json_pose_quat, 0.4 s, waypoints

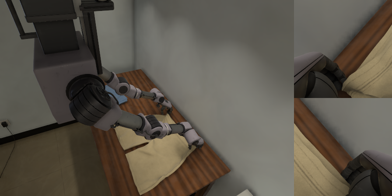R 624 -178 28, -3 -1 -100, 95 32 -4, 27, tips 15 27 124, 22 68 125, 5 70 125, -13 67 122, -32 68 110. L 620 168 29, -3 1 -100, -95 30 4, 32, tips 15 -24 125, 23 -70 126, 5 -70 125, -13 -70 121, -33 -70 110. Base. Camera 10 -641 1015, 36 68 -64, 90 -44 4
{"right": {"position": [0.624, -0.178, 0.028], "rotation": [0.009, -0.583, -0.813, 0.016], "gripper": 0.027, "thumb": [0.015, 0.027, 0.124], "index": [0.022, 0.068, 0.125], "middle": [0.005, 0.070, 0.125], "ring": [-0.013, 0.067, 0.122], "little": [-0.032, 0.068, 0.110]}, "left": {"position": [0.620, 0.168, 0.029], "rotation": [0.011, 0.591, -0.807, -0.014], "gripper": 0.032, "thumb": [0.015, -0.024, 0.125], "index": [0.023, -0.070, 0.126], "middle": [0.005, -0.070, 0.125], "ring": [-0.013, -0.070, 0.121], "little": [-0.033, -0.070, 0.110]}, "base": [0.000, 0.000, 0.000]}

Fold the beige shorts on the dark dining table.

{"right": {"position": [0.624, -0.177, 0.032], "gripper": 0.036, "thumb": [0.015, 0.020, 0.124], "index": [0.023, 0.074, 0.125], "middle": [0.005, 0.076, 0.125], "ring": [-0.013, 0.075, 0.122], "little": [-0.034, 0.075, 0.110]}, "left": {"position": [0.620, 0.169, 0.032], "gripper": 0.045, "thumb": [0.015, -0.015, 0.125], "index": [0.024, -0.077, 0.126], "middle": [0.005, -0.077, 0.125], "ring": [-0.014, -0.078, 0.121], "little": [-0.035, -0.079, 0.110]}}
